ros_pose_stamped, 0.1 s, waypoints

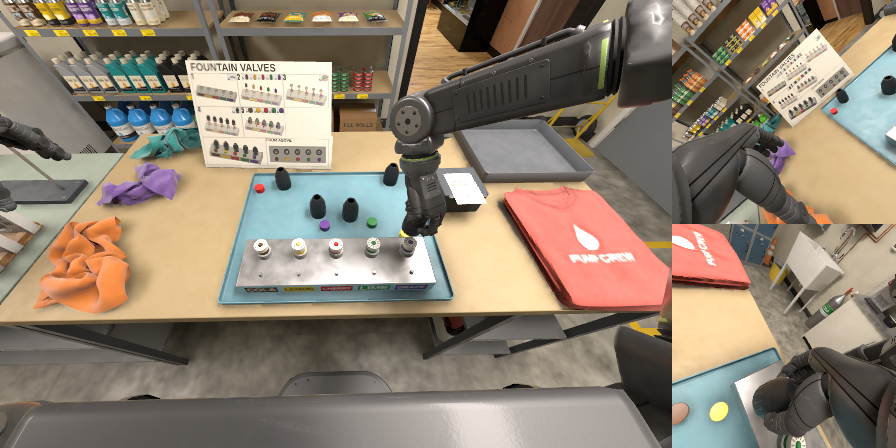R 427 -175 143, 17 8 -98, -89 -42 -19, 37, tips 12 15 105, 21 65 105, 5 65 105, -9 36 47, -18 35 43. L 382 402 307, 0 0 -100, -100 0 0, 81, tips 13 10 103, 18 -89 104, 3 -89 105, -11 -90 102, -24 -88 86. Base. Head -1 53. Camera 127 0 527, 60 -2 -80, -2 -100 0
right_pose: {position: {x: 0.4272, y: -0.1748, z: 0.1428}, orientation: {x: -0.841, y: 0.532, z: -0.053, w: 0.080}}
right_gripper: {position: 0.0373}
right_thumb: {thumb_x: 0.0118, thumb_y: 0.0149, thumb_z: 0.1046}
right_index: {index_x: 0.0205, index_y: 0.0647, index_z: 0.1053}
right_middle: {middle_x: 0.0051, middle_y: 0.0649, middle_z: 0.1051}
right_ring: {ring_x: -0.0087, ring_y: 0.0356, ring_z: 0.0468}
right_little: {little_x: -0.0183, little_y: 0.0350, little_z: 0.0427}
left_pose: {position: {x: 0.3817, y: 0.4024, z: 0.3075}, orientation: {x: 0.707, y: -0.707, z: 0.000, w: 0.002}}
left_gripper: {position: 0.0806}
left_thumb: {thumb_x: 0.0126, thumb_y: 0.0103, thumb_z: 0.1033}
left_index: {index_x: 0.0178, index_y: -0.0890, index_z: 0.1043}
left_middle: {middle_x: 0.0034, middle_y: -0.0895, middle_z: 0.1053}
left_ring: {ring_x: -0.0106, ring_y: -0.0901, ring_z: 0.1021}
left_little: {little_x: -0.0237, little_y: -0.0879, little_z: 0.0858}
base: {forward: 0.0000, left: 0.0000, turn_left: 0.000}
head: {pan: -0.024, tilt: 0.924}

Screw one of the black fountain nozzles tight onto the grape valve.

right_pose: {position: {x: 0.4030, y: -0.1718, z: 0.1371}, orientation: {x: -0.914, y: 0.395, z: -0.034, w: 0.083}}
right_gripper: {position: 0.0237}
right_thumb: {thumb_x: 0.0138, thumb_y: 0.0268, thumb_z: 0.1026}
right_index: {index_x: 0.0195, index_y: 0.0577, index_z: 0.1043}
right_middle: {middle_x: 0.0050, middle_y: 0.0584, middle_z: 0.1034}
right_ring: {ring_x: -0.0079, ring_y: 0.0349, ring_z: 0.0473}
right_little: {little_x: -0.0179, little_y: 0.0350, little_z: 0.0426}
left_pose: {position: {x: 0.3818, y: 0.4023, z: 0.3073}, orientation: {x: 0.707, y: -0.707, z: 0.001, w: 0.001}}
base: {forward: 0.0003, left: 0.0000, turn_left: 0.000}
head: {pan: -0.016, tilt: 0.921}
